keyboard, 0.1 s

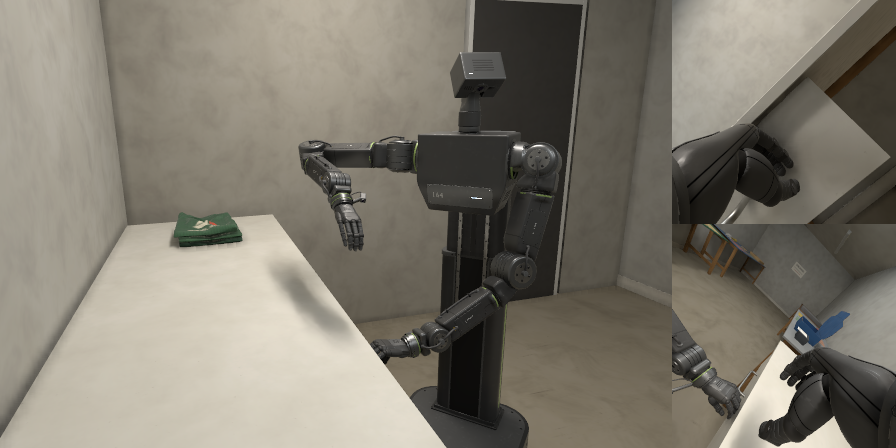R 45 363 1220, 5 98 -20, 27 -21 -94, 53, tips 13 7 105, 18 72 105, 3 73 105, -10 73 102, -24 75 92. L 71 668 1107, -64 74 -20, 71 67 21, 13, tips 12 -26 104, 18 -52 105, 3 -51 105, -10 -53 102, -23 -55 92. Base. Camera 1372, 0 24 97, 100 2 0

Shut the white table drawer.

L> d4 w1 z13 thumb 0 2 0 index 0 -2 0 middle 0 -2 0 ring 0 -3 0 little 0 -2 0
